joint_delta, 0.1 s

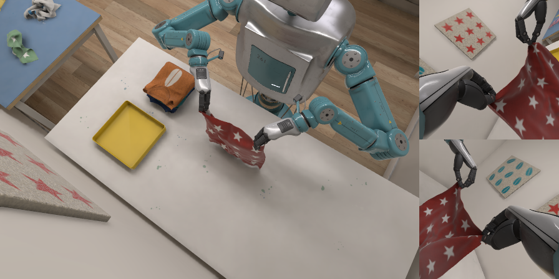R joints 63 42 -39 137 48 -73 30, 461 -81 334, 44 24 -87, 61 63 48, 0, tips 15 42 123, 21 54 125, 4 53 123. L joints 62 59 -38 141 49 -67 42, 464 154 336, 45 -22 -87, -74 46 -49, 0, tips 15 -46 121, 20 -54 125, 4 -55 124. Torso joints 309. Base. Camera 777 235 1196, -25 -24 -94, -61 79 -5

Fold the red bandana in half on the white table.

R503501503498505500498500t502515494i499489496m501497499 L505499502499505498499501t502490496i499510496m500504498 B500500500
